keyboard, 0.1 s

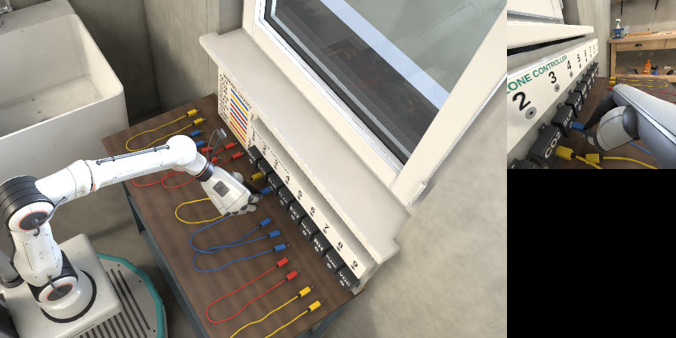R 88 1182 690, 55 77 34, 52 0 -85, 0, tips 21 53 177, 23 76 179, 9 61 101, -14 57 90, -30 57 81. Base. Camera 1248, 5 83 55, 100 -7 0

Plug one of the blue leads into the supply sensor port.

> d3 r2 w2 middle 0 -1 -1 ring 0 0 -1
